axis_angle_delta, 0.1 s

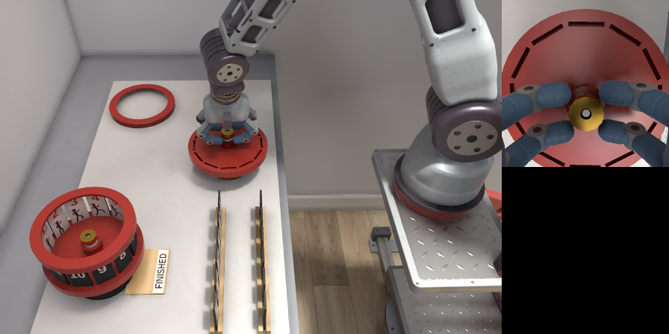R 709 -145 122, 2 -26 -97, -100 -6 0, 21, tips 18 -18 131, 18 19 130, -18 18 130, -18 -18 130. Base. Camera 677 619 807, -2 -70 -72, -100 3 0

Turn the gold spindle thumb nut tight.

position: 0.0 0.0 0.0; rotation: 0.08 -0.04 -1.00 0.3; gripper: 1.9; thumb: 0.0 0.2 0.0; index: 0.0 -0.2 0.0; middle: 0.0 -0.1 0.0; ring: 0.0 0.2 0.0
base: 0.0 0.0 0.0
